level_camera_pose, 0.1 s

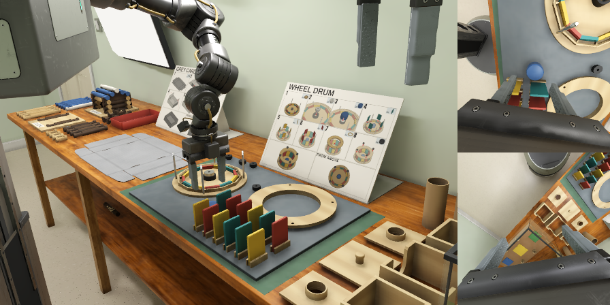R 174 81 466, 0 100 0, -10 0 99, 110. L -81 443 975, 0 100 1, 86 0 51, 68. Base. Camera 552, -2 35 94, 100 6 0
R544520367500600500490500599110 L480611494500600501586500551068 B500500500

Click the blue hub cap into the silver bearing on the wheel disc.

R543520367500600500490500599110 L480618494500600500586500551068
